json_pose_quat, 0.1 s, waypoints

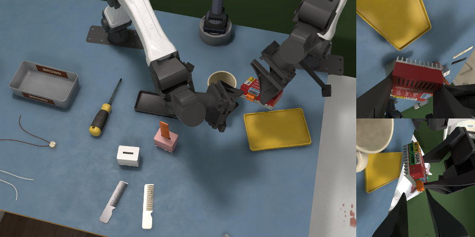R 328 91 1062, -28 88 -38, -46 22 86, 35. L 293 173 1037, 26 -51 -82, 81 -34 47, 66. Camera 963 69 2070, -48 -10 -87, -17 99 -2
{"right": {"position": [0.328, 0.091, 1.062], "rotation": [0.023, -0.281, 0.782, 0.556], "gripper": 0.035}, "left": {"position": [0.293, 0.173, 1.037], "rotation": [0.302, 0.818, 0.490, -0.021], "gripper": 0.066}}

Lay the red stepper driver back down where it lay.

{"right": {"position": [0.324, 0.100, 1.057], "rotation": [0.011, -0.286, 0.772, 0.567]}, "left": {"position": [0.292, 0.174, 1.037], "rotation": [0.297, 0.817, 0.494, -0.025], "gripper": 0.055}}
